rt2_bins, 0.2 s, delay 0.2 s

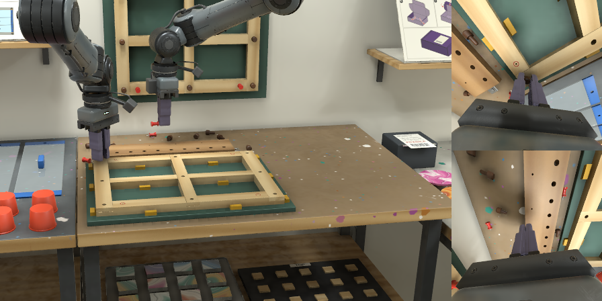R 347 -95 80, 0 3 -100, -99 13 1, 1. L 259 111 47, -1 0 -100, -50 86 0, 14. Base. Camera -1243 595 608, 83 -46 -33, -48 -88 2

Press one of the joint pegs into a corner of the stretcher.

0 110 138 140 133 126 173 255 131 122 135 128 128 128 183 128 128 128
